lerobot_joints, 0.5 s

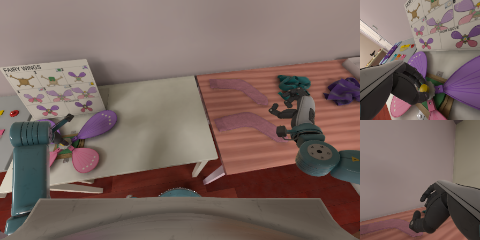R joints 42 83 -80 137 -42 -75 153, 468 -344 196, 79 20 -57, 55 -64 54, 17, tips 17 25 106, 17 70 108, 6 44 74. L joints -1 19 20 122 -8 -94 56, 370 483 49, 1 0 -100, -34 -94 0, 21, tips 14 -28 125, 24 -65 125, 7 -64 125. Torso joints 229. Base. Head 0 60. Camera 168 0 575, 50 0 -87, 0 -100 0
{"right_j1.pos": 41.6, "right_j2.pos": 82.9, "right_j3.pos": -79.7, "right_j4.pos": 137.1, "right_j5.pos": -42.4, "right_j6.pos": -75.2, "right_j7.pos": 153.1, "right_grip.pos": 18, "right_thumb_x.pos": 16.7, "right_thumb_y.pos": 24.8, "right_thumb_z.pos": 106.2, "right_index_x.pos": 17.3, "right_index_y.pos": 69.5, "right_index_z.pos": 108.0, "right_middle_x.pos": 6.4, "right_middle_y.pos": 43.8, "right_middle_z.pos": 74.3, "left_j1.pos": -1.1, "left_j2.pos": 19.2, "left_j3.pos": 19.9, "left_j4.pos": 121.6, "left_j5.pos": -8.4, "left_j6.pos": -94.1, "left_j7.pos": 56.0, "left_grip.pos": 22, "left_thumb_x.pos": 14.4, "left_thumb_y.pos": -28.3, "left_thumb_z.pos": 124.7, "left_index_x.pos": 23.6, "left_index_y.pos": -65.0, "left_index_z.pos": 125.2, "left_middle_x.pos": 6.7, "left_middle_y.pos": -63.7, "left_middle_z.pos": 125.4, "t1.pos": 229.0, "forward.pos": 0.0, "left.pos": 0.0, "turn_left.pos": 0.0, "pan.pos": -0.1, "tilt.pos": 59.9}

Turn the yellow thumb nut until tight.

{"right_j1.pos": 41.6, "right_j2.pos": 82.8, "right_j3.pos": -79.7, "right_j4.pos": 137.0, "right_j5.pos": -42.4, "right_j6.pos": -75.1, "right_j7.pos": 153.1, "right_grip.pos": 18, "right_thumb_x.pos": 16.7, "right_thumb_y.pos": 24.2, "right_thumb_z.pos": 106.2, "right_index_x.pos": 17.0, "right_index_y.pos": 69.7, "right_index_z.pos": 107.8, "right_middle_x.pos": 6.4, "right_middle_y.pos": 43.9, "right_middle_z.pos": 74.4, "left_j1.pos": -17.4, "left_j2.pos": 33.1, "left_j3.pos": 27.0, "left_j4.pos": 120.9, "left_j5.pos": 25.3, "left_j6.pos": -67.7, "left_j7.pos": 26.5, "left_grip.pos": 4, "left_thumb_x.pos": 15.5, "left_thumb_y.pos": -37.7, "left_thumb_z.pos": 122.8, "left_index_x.pos": 23.7, "left_index_y.pos": -61.3, "left_index_z.pos": 124.9, "left_middle_x.pos": 6.3, "left_middle_y.pos": -59.3, "left_middle_z.pos": 124.2, "t1.pos": 229.0, "forward.pos": 0.0, "left.pos": 0.1, "turn_left.pos": 0.0, "pan.pos": -0.2, "tilt.pos": 59.9}
